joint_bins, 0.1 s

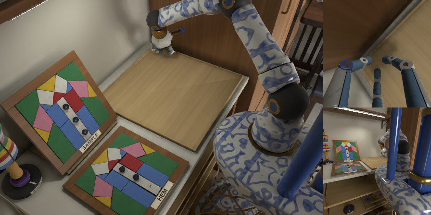R joints 24 55 33 76 -67 58 -81, 673 -164 43, 20 -45 -87, -35 80 -50, 29, tips 0 -23 146, 19 11 147, -19 12 147. Torso joints 526. Base. Camera -59 680 845, 46 -51 -73, -75 -66 -1

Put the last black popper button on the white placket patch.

125 134 128 114 130 132 119 52 128 128 128 128 128 128 128 128 128 128 128 128 128
